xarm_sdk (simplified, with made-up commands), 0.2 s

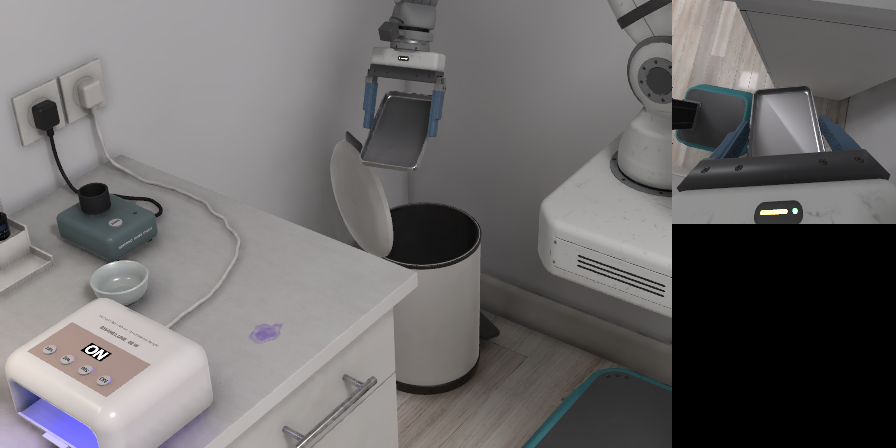R 486 74 805, -13 43 -89, 96 27 -1, 99. Camera -484 1364 1656, 55 -64 -54, -78 -63 -6
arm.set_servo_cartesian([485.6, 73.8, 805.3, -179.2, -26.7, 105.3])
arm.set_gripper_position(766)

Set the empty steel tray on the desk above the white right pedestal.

arm.set_servo_cartesian([465.1, 125.6, 817.7, -179.2, -35.0, 102.3])
arm.set_gripper_position(690)
